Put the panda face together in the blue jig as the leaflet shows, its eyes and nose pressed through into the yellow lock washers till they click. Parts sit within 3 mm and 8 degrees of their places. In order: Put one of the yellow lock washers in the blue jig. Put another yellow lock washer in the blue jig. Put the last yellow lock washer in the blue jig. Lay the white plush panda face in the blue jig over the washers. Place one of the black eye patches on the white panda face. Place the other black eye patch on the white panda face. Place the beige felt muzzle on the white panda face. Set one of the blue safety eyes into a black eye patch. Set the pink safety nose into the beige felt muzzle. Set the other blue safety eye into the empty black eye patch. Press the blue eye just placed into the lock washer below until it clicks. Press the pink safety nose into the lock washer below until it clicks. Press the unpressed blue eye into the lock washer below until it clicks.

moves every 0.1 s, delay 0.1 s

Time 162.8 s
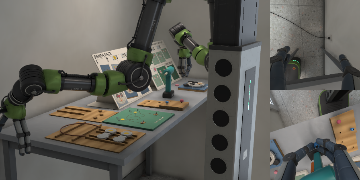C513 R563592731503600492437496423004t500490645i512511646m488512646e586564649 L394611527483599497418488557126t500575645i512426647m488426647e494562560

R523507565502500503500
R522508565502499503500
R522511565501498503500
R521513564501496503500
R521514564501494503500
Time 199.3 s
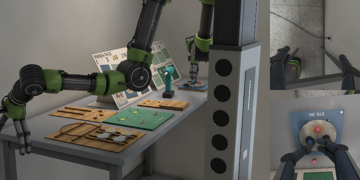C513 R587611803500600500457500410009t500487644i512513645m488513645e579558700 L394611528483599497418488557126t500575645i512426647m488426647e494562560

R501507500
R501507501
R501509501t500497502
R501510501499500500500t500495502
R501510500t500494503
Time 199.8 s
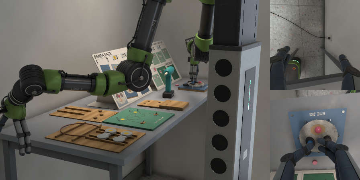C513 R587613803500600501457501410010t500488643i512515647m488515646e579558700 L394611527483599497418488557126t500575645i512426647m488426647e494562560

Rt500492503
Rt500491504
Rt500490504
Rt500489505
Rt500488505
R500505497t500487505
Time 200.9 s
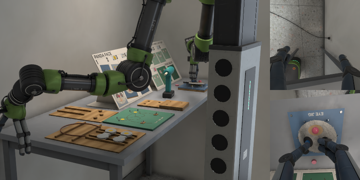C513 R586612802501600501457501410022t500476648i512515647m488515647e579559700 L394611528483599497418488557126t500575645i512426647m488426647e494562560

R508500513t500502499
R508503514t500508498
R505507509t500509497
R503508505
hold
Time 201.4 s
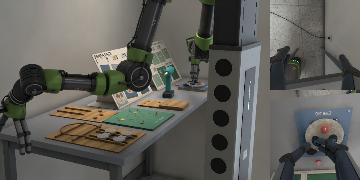C513 R589613807500600500457500410017t500481646i512515647m488515647e580557705 L394611528483599497418488557126t500575645i512426647m488426647e494562560

hold
R501500499
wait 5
Rt500505500i500495500m500495500
hold
Rt500505500i500495500m500495500
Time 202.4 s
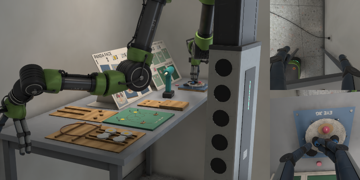C513 R589614807500600500457500410014t500484645i512515647m488515647e580556705 L394611528483599497418488557126t500575645i512426647m488426647e494562560

Rt500505500i500495500m500495500
Rt500505500i500495500m500495500
Rt500505500i500494500m500495500
Rt500502499i500498499m500498499
Rt500504498i500496498m500497498
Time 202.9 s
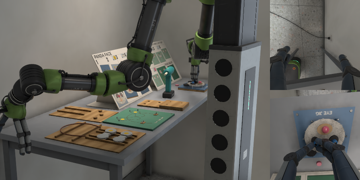C513 R589614807500600500457500410001t500490646i512509648m488508647e580556705 L394611528483599497418488557126t500575645i512426647m488426647e494562560

Rt500505497i500496497m500496497
Rt500506497i500494498m500495498
Rt500506498i500494498m500494498
Rt500506498i500493498
hold
R501499500
R501498500
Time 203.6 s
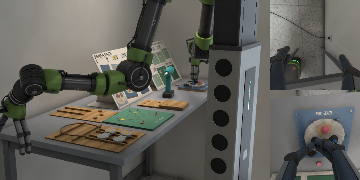C513 R589614807500600500457500410000t500491645i512508647m488508647e580556705 L394611528483599497418488557126t500575645i512426647m488426647e494562560

R501497500
hold
R500497499
hold
hold
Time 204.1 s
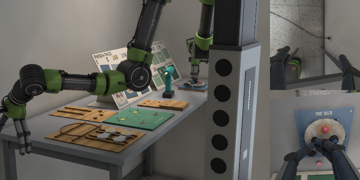C513 R589613807500600500457500410000t500492645i512508647m488508647e580556705 L394611528483599497418488557126t500575645i512426647m488426647e494562560

hold
hold
hold
hold
R501501500
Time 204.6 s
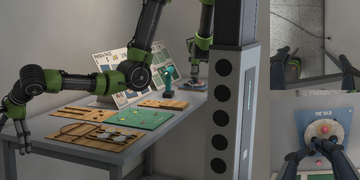C513 R589613807500600500457500410000t500493645i512507647m488507647e580556705 L394611528483599497418488557126t500575645i512426647m488426647e494562560

R501502500
R501503500
hold
hold
hold
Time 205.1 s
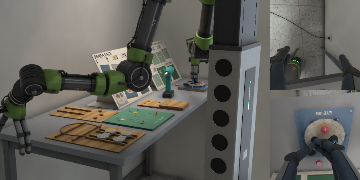C513 R589614807500600500457500410000t500493645i512507647m488507647e580556705 L394611527483599497418488557126t500575645i512426647m488426647e494562560

Rt500505498
Rt500502499i500497498m500497499
Rt500496500i500503499m500503499
Rt500491501i500507500m500507500
Rt500491501i500508500m500508500
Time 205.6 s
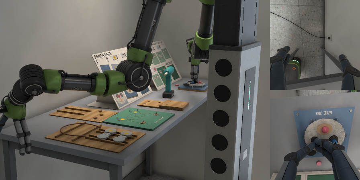C513 R589614807500600500457500410000t500492645i512508647m488508646e580556705 L394611528483599497418488557126t500575645i512426647m488426647e494562560

Rt500492501i500508501m500508501
Rt500497500i500504500m500504500
Ri500501500m500501500
hold
R501494499
R501488498
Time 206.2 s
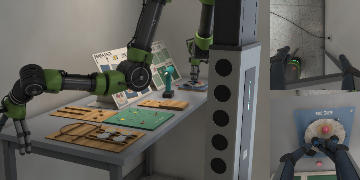C513 R589614807500600500457500410016t500483645i512516647m488516646e580556705 L394611528483599497418488557126t500575645i512426647m488426647e494562560

R503487489
R505490479
R507495471
R507497470
R506499473
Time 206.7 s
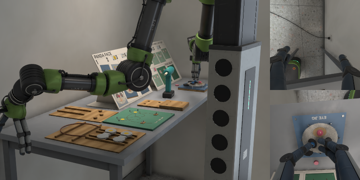C513 R590610802500600500457500410015t500483645i512516647m488516646e580559699 L394611528483599496418488557126t500575645i512426647m488426647e494562560

R505500477
R504502484
R503504489
R502506495
R502507498
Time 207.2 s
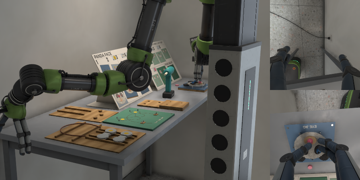C513 R592611793500600500457500410015t500483645i512516647m488516646e581562691 L394611528483599497418488557126t500575645i512426647m488426647e494562560

R502507500
R502508500
R501509500
R501511500
Rt500497502
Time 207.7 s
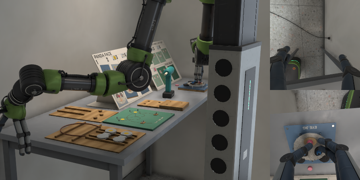C513 R592612793500600501457501410013t500485644i512516647m488516646e581562691 L394611527483599497418488557126t500575645i512426647m488426647e494562560

R501510499t500495503
hold
Rt500493504
Rt500492504
hold
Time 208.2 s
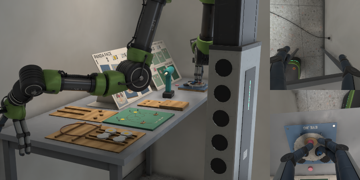C513 R593612793501600502457502410011t500487644i512516647m488516646e581562691 L394611527483599497418488557126t500575645i512426647m488426647e494562560

R500507497t500491504
R499503496t500490504
R499500495
R500498496t500491503
R502497501
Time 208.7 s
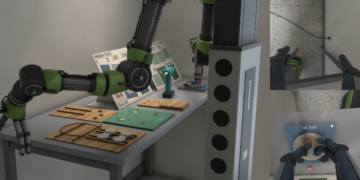C513 R592612792501600501457501410017t500482647i512516647m488516646e580562690 L394611527483599497418488557126t500575645i512426647m488426647e494562560

R505497508t500496501
R507500514t500499500
R508503515t500505498
R506507511t500506498
R504508505t500505498
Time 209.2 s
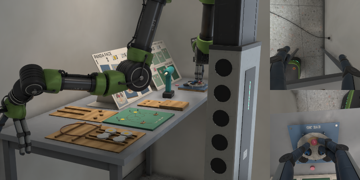C513 R594612796500600500457500410019t500479647i512516647m488516646e581561694 L394611528483599497418488557126t500575645i512426647m488426647e494562560

R502506501
R501503500
hold
hold
hold
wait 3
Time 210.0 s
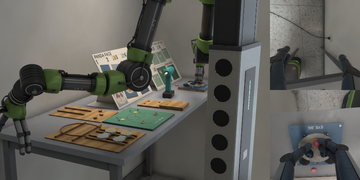C513 R595614797500600500457500410016t500483646i512516647m488516646e581560695 L394611528483599497418488557126t500575645i512426647m488426647e494562560

Rt500506500i500495500m500495500
hold
Ri500495500m500495500
Rt500506500i500494500m500495500
Rt500501500i500494500m500499500
Ri500493499
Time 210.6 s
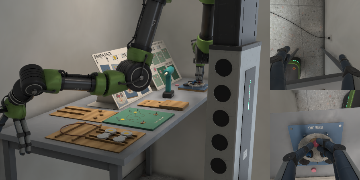C513 R595614797500600500457500410005t500489646i512511648m488511647e581560695 L394611528483599497418488557126t500575645i512426647m488426647e494562560

Rt500504498i500497498m500497499
Rt500509496i500496497m500495498
Rt500508497
hold
Ri500495498
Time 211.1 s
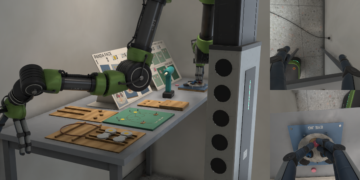C513 R595614797500600500457500410004t500489646i512510647m488511647e581560695 L394611528483599497418488557126t500575645i512426647m488426647e494562560

Ri500494498
hold
Rm500494498
R501499500
R501498500
R501497500
R500496500
hold
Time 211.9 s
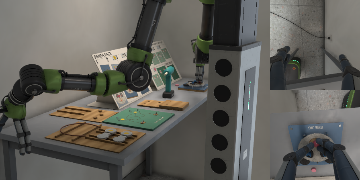C513 R595614797500600500457500410004t500489646i512510647m488511647e581560695 L394611528483599497418488557126t500575645i512426647m488426647e494562560

hold
R501499499t500507497i500493497
Rm500493497
hold
hold
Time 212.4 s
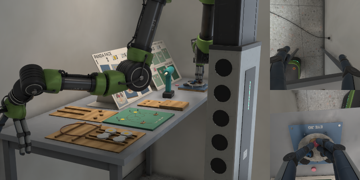C513 R594613797500600500457500410004t500490646i512510647m488511647e581560695 L394611528483599497418488557126t500575645i512426647m488426647e494562560

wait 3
R501501500
R501502500
R501502500
hold
R501501500
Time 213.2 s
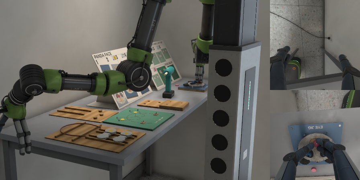C513 R594614797500600500457500410004t500490645i512510647m488511647e581560695 L394611528483599497418488557126t500575645i512426647m488426647e494562560

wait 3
Rt500503499i500496499m500496499
Rt500501500i500499500m500499500
Rt500498500i500502500m500502500
Rt500497500i500503500m500503500
Rt500496500i500504500m500504500
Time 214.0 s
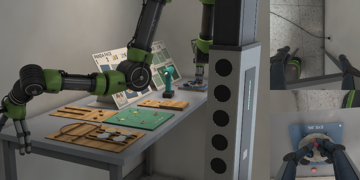C513 R595614797500600500457500410006t500489646i512511647m488512647e581560695 L394611528483599497418488557126t500575645i512426647m488426647e494562560

Rt500495500i500505500m500505500
Rt500497500
Ri500502499
Rm500499500
hold
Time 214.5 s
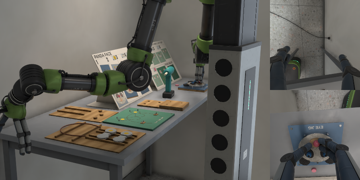C513 R595614797500600500457500410016t500484646i512516647m488517647e581560695 L394611528483599497418488557126t500575645i512426647m488426647e494562560

R500496499
R500490499i500499500
R494487496
R485490493
R477495489
R474498488
